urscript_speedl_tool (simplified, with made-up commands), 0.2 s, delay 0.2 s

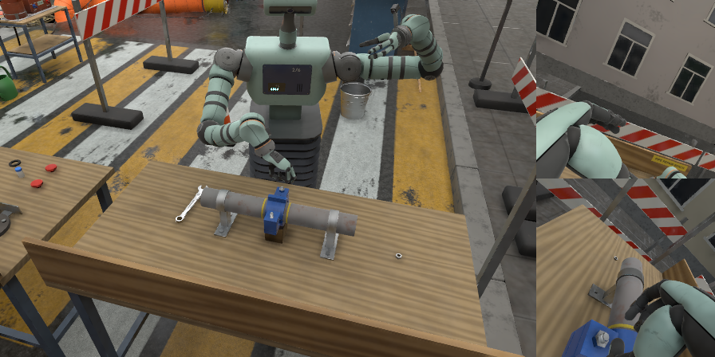R 47 779 982, 3 100 -1, 83 -3 -55, 16, tips 14 20 90, 14 59 92, 5 37 62. L 295 410 1155, -96 28 -8, -5 10 99, 81, tips 13 10 103, 18 -89 104, 3 -89 105. Base. Camera 1760, 0 61 79, 100 0 0

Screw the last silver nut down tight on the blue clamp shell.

right: speedl(in_tool([0.003, 0.000, -0.003, 0.00, 0.00, 0.00]), a=5)
right: rq_move(206)
right: set_thumb([0.000, 0.000, 0.000])
right: set_index([0.000, 0.000, 0.000])
right: set_middle([0.000, 0.000, 0.000])
left: speedl(in_tool([0.000, 0.000, 0.000, 0.00, 0.00, 0.00]), a=5)
left: rq_move(0)
left: set_thumb([0.000, 0.000, 0.000])
left: set_index([0.000, 0.000, 0.000])
left: set_middle([0.000, 0.000, 0.000])
set_base([0.000, 0.000, 0.00])
